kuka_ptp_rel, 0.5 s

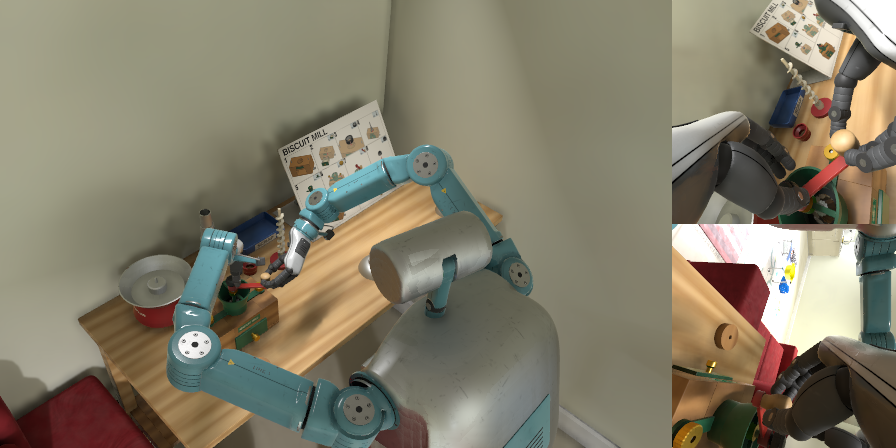R joints 140 11 -143 87 36 41 9, 572 45 187, 51 57 -64, -75 66 0, 17, tips 15 31 125, 22 61 126, 5 64 125. L joints 119 33 -97 86 94 -56 14, 629 96 191, -1 0 -100, -75 66 1, 23, tips 17 -27 125, 21 -64 125, 4 -66 126. Torso joints 173. Base. Camera -279 704 1290, 52 -55 -66, -71 -70 2

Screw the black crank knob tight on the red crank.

R: PTP_REL {A1 0.11, A2 0.09, A3 0.02, A4 0.18, A5 0.01, A6 -0.07, A7 -0.04}
R: GRIP(1.7)
R: SET_thumb({thumb_x 1.3, thumb_y 0.1, thumb_z 0.0})
L: PTP_REL {A1 1.16, A2 4.36, A3 -1.05, A4 4.45, A5 0.41, A6 0.37, A7 -0.04}
L: GRIP(21.8)
L: SET_thumb({thumb_x -0.5, thumb_y -1.1, thumb_z -1.0})
L: SET_index({index_x -0.5, index_y -0.9, index_z 1.1})
SET_base({forward -0.1, left 0.0, turn_left 0.01})
